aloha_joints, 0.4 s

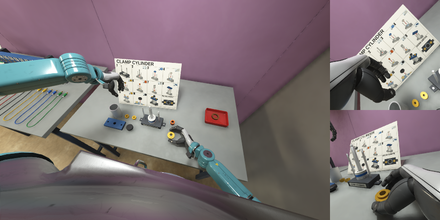R joints 6 17 -48 81 -61 8 136, 364 46 15, 1 87 -50, 98 9 19, 45, tips 18 17 125, 21 76 125, 4 77 125. L joints 80 81 -88 125 52 -58 55, 432 344 237, 0 0 -100, -100 0 0, 27, tips 15 -26 124, 24 -68 125, 6 -68 126. Torso joints 438. Base. Head 14 54. Camera 102 18 635, 57 14 -81, 25 -97 0
[1.388, 1.409, -1.529, 2.184, 0.910, -1.018, 0.967, 0.28, 0.015, -0.026, 0.124, 0.024, -0.068, 0.125, 0.006, -0.068, 0.126, 0.105, 0.303, -0.831, 1.422, -1.071, 0.137, 2.376, 0.47, 0.018, 0.017, 0.125, 0.021, 0.076, 0.125, 0.004, 0.077, 0.125, 0.438, 0.000, 0.000, 0.000, 0.249, 0.948]

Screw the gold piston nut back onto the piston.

[1.388, 1.408, -1.528, 2.183, 0.910, -1.018, 0.967, 0.29, 0.015, -0.026, 0.124, 0.024, -0.068, 0.125, 0.006, -0.068, 0.126, 0.127, 0.333, -0.875, 1.455, -1.066, 0.094, 2.408, 0.12, 0.017, 0.040, 0.120, 0.021, 0.061, 0.123, 0.004, 0.068, 0.124, 0.438, 0.000, 0.000, 0.000, 0.249, 0.948]
